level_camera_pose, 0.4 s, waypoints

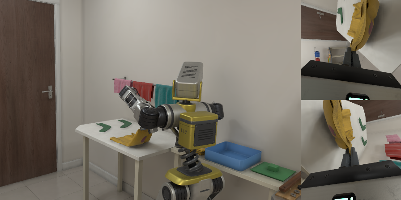R 57 486 1874, -61 47 64, -32 -88 34, 4. L -37 485 1785, -61 47 64, 32 88 -34, 3. Base. Camera 649, 1 16 99, 100 -4 0
R514621718439547564468412534004 L491621696439547564532588466003 B500500500

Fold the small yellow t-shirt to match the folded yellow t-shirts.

R521633711440549563467413535001 L498633689440549563534587465000
